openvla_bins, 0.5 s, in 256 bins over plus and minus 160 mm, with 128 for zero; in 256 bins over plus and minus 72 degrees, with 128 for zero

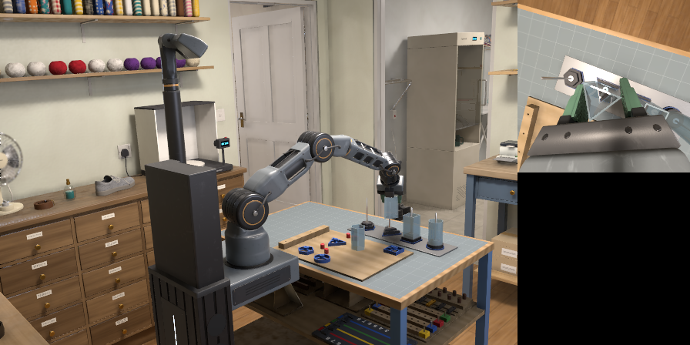R 517 98 1914, 26 67 69, 93 2 -37, 49. Base. Camera 695, -6 -97 -22

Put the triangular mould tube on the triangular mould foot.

129 149 133 128 128 128 117 128 128 128
